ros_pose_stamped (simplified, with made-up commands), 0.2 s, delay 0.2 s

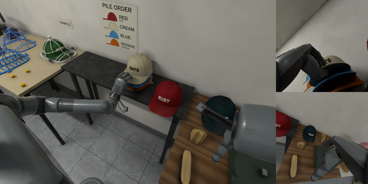R 455 -376 284, 0 1 -100, 97 -25 0, 96, tips 17 -13 122, 29 106 123, 6 107 125, -18 107 121. L 656 168 107, 98 19 -11, -12 1 -99, 10, tips 17 -20 124, 24 -46 119, 6 -47 117, -13 -46 114. Base. Camera 156 -299 656, 55 45 -70, 64 -77 1
right_pose: {position: {x: 0.4553, y: -0.3760, z: 0.2836}, orientation: {x: -0.791, y: -0.612, z: -0.001, w: 0.003}}
right_gripper: {position: 0.0960}
right_thumb: {thumb_x: 0.0169, thumb_y: -0.0127, thumb_z: 0.1219}
right_index: {index_x: 0.0291, index_y: 0.1060, index_z: 0.1235}
right_middle: {middle_x: 0.0056, middle_y: 0.1070, middle_z: 0.1246}
right_ring: {ring_x: -0.0180, ring_y: 0.1068, ring_z: 0.1211}
left_pose: {position: {x: 0.6565, y: 0.1677, z: 0.1072}, orientation: {x: -0.568, y: 0.484, z: -0.417, w: 0.519}}
left_gripper: {position: 0.0104}
left_thumb: {thumb_x: 0.0168, thumb_y: -0.0197, thumb_z: 0.1236}
left_index: {index_x: 0.0235, index_y: -0.0463, index_z: 0.1189}
left_middle: {middle_x: 0.0056, middle_y: -0.0468, middle_z: 0.1171}
left_ring: {ring_x: -0.0126, ring_y: -0.0462, ring_z: 0.1138}
base: {forward: 0.0000, left: 0.0000, turn_left: 0.000}

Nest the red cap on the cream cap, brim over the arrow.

right_pose: {position: {x: 0.4552, y: -0.3759, z: 0.2837}, orientation: {x: -0.791, y: -0.612, z: -0.001, w: 0.003}}
left_pose: {position: {x: 0.6164, y: 0.1611, z: 0.1076}, orientation: {x: -0.568, y: 0.484, z: -0.417, w: 0.519}}
left_gripper: {position: 0.0103}
left_thumb: {thumb_x: 0.0167, thumb_y: -0.0197, thumb_z: 0.1236}
left_index: {index_x: 0.0234, index_y: -0.0461, index_z: 0.1187}
left_middle: {middle_x: 0.0056, middle_y: -0.0468, middle_z: 0.1168}
left_ring: {ring_x: -0.0126, ring_y: -0.0459, ring_z: 0.1135}
base: {forward: 0.0001, left: 0.0000, turn_left: 0.000}
